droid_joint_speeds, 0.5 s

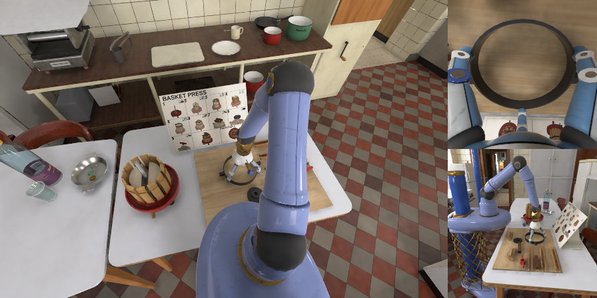R joints 19 46 13 120 -32 17 -44, 440 -46 33, 0 1 -100, 42 91 1, 142, tips 0 -87 143, 77 44 142, -78 44 142. Torso joints 578. Base. Head -13 54. Camera 13 135 833, 57 -13 -81, -22 -97 0

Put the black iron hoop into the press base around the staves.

[-0.06, -0.51, 0.34, 0.10, 0.30, 0.44, 0.12, 0.00, 0.000, 0.000, 0.000, 0.000, 0.000, 0.000, 0.000, 0.000, 0.000, 0.000, 0.000, 0.000, 0.000, 0.00, 0.00]
